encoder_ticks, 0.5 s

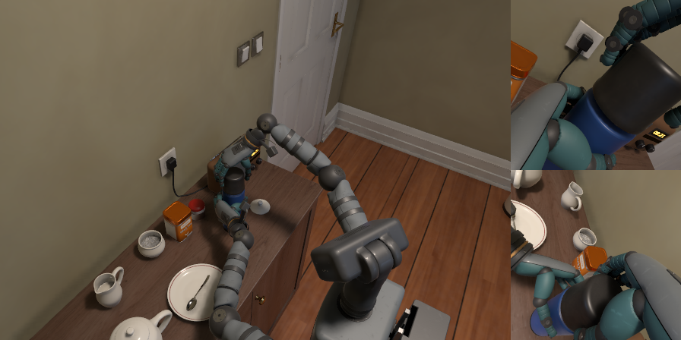R joints 110 42 -83 48 112 -87 -40, 552 -258 241, 1 0 -100, 63 77 1, 71, tips 15 4 125, 21 91 125, 4 90 126, -13 89 122, -28 99 105. L joints 73 -7 -80 68 7 -36 145, 558 -271 148, 20 -94 -27, -98 -20 -1, 60, tips 16 -11 124, 22 -84 125, 4 -86 125, -12 -89 122, -27 -89 109. Torso joints 662. Camera 39 518 1145, 36 -64 -68, -85 -52 4
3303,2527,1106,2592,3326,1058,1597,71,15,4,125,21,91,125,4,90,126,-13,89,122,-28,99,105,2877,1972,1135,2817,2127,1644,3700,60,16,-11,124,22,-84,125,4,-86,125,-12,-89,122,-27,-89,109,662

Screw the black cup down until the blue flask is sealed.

3354,2613,1033,2871,3121,1176,2146,57,16,21,124,21,82,125,4,87,124,-13,87,122,-27,96,106,2878,1972,1135,2814,2130,1646,3699,45,18,-64,105,20,-54,119,4,-70,122,-12,-80,121,-26,-89,109,662
